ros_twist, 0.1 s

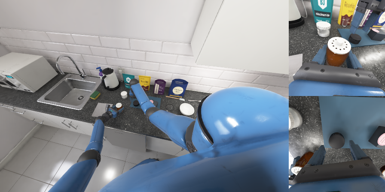R 643 -240 76, -1 1 -100, -48 -88 0, 78. L 660 -78 48, 46 -82 -34, -87 -49 0, 60. Base. Head -29 50. Camera 98 -37 826, 56 -31 -77, -48 -88 0

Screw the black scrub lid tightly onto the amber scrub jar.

right_twist: {linear: {x: 0.000, y: 0.000, z: 0.000}, angular: {x: 0.00, y: 0.00, z: 0.00}}
right_gripper: {position: 0.078}
left_twist: {linear: {x: 0.000, y: 0.000, z: 0.000}, angular: {x: 0.00, y: 0.00, z: 0.00}}
left_gripper: {position: 0.050}
cmd_vel: {linear: {x: 0.000, y: 0.000}, angular: {z: 0.00}}
head: {pan: 0.00, tilt: 0.00}
